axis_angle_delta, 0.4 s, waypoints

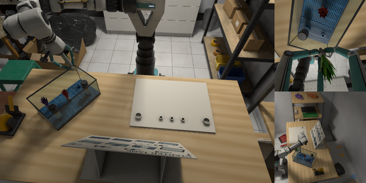R 506 -331 187, -23 4 -97, -63 -76 12, 16, tips 0 -11 199, 16 9 199, -11 7 199. Base. Camera 1092 98 795, -61 -10 -79, -14 99 -2

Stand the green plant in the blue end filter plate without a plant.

position: -0.7 -1.3 -1.9; rotation: 0.09 0.61 0.79 5.1; gripper: 0.1; thumb: 0.1 0.8 -0.2; index: -1.5 -0.8 -0.5; middle: 1.3 -0.5 -0.5
base: 0.0 0.0 0.0
